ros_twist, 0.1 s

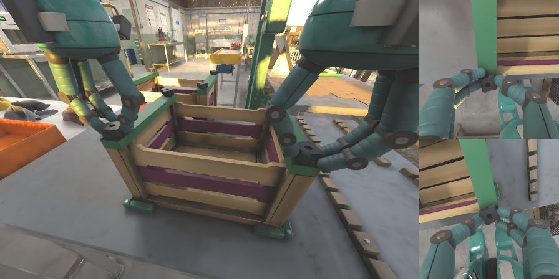R 335 -76 191, 0 1 -100, -18 -98 -1, 20, tips 0 -18 145, 12 21 147, -12 17 146. L 353 189 191, 0 0 -100, -10 -99 0, 16, tips 0 17 145, 12 -14 145, -12 -20 146. Base. Head 10 36. Camera 193 16 296, 79 14 -59, 18 -98 0

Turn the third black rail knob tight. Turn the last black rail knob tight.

right_twist: {linear: {x: 0.011, y: 0.010, z: 0.000}, angular: {x: 0.00, y: 0.00, z: -2.14}}
right_gripper: {position: 0.017}
right_thumb: {thumb_x: 0.000, thumb_y: 0.000, thumb_z: 0.000}
right_index: {index_x: 0.000, index_y: 0.000, index_z: 0.000}
right_middle: {middle_x: 0.000, middle_y: 0.000, middle_z: 0.000}
left_twist: {linear: {x: -0.007, y: -0.011, z: -0.001}, angular: {x: 0.02, y: -0.02, z: -2.10}}
left_gripper: {position: 0.014}
left_thumb: {thumb_x: 0.000, thumb_y: 0.013, thumb_z: 0.007}
left_index: {index_x: 0.000, index_y: 0.000, index_z: 0.000}
left_middle: {middle_x: 0.000, middle_y: -0.011, middle_z: 0.005}
cmd_vel: {linear: {x: 0.000, y: 0.000}, angular: {z: 0.00}}
head: {pan: 0.00, tilt: 0.00}
